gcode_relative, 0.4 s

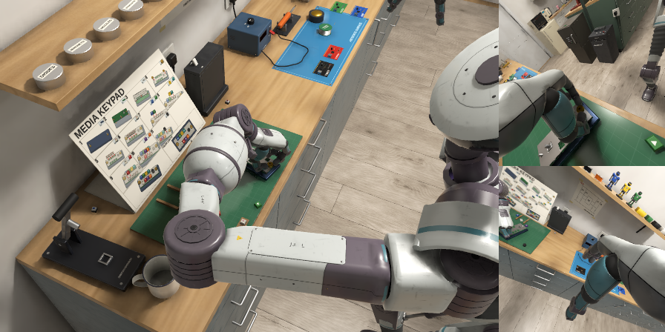R 327 -561 405, 0 0 -100, 100 -9 0, 119, tips 21 -14 152, 30 130 154, 6 130 155. L 582 -137 38, 0 2 -100, 56 83 2, 8, tips 25 -38 133, 27 -77 135, 9 -55 81. Camera 262 696 1097, 27 -58 -77, -90 -43 1

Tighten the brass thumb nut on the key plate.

T1 G91 G1 X0.0 Y-0.1 Z0.0
T2 G91 G1 X1.5 Y1.6 Z0.7 A0.0 B-0.2 C28.3 S6.5
T2 M100 (thumb) -0.1 -1.1 0.0
T2 M100 (middle) 0.0 0.1 5.6
